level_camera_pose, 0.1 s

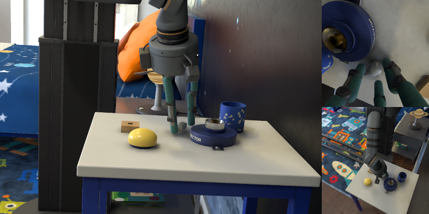R 60 280 1016, 14 94 31, -41 34 -85, 38. Camera 308, 2 24 97, 100 -7 0
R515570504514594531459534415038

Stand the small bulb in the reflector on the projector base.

R515571504514594531459534415022
